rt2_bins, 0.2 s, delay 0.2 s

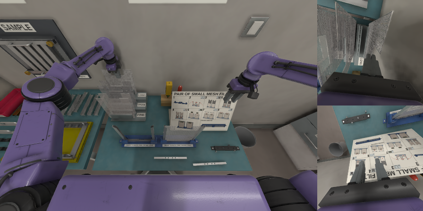R 470 -376 1012, 0 0 -100, 0 100 0, 31. L 699 273 978, 14 0 -99, 99 0 14, 3. Base. Head 0 55. Camera 122 0 1450, 57 0 -82, 0 -100 0

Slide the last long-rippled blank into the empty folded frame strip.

0 128 128 128 128 128 128 170 128 128 155 128 128 128 255 128 128 128 128 128
